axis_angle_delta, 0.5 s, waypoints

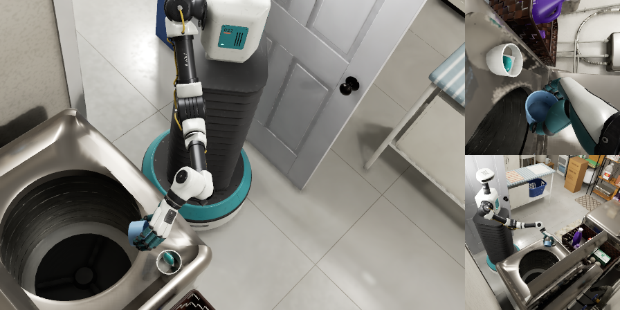R 675 -239 117, 7 -71 -70, 100 5 6, 69, tips 15 6 125, 21 90 125, 4 89 125, -13 84 122, -27 86 109. Camera 1256 -222 1641, -50 15 -86, 0 99 17

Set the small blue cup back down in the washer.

position: -7.8 -6.6 0.5; rotation: 0.58 -0.25 -0.78 34.8; gripper: 5.4; thumb: 0.1 2.5 -0.3; index: 0.0 -1.2 0.0; middle: 0.0 -1.0 -0.1; ring: 0.0 -0.2 0.0; little: 0.0 0.1 0.0
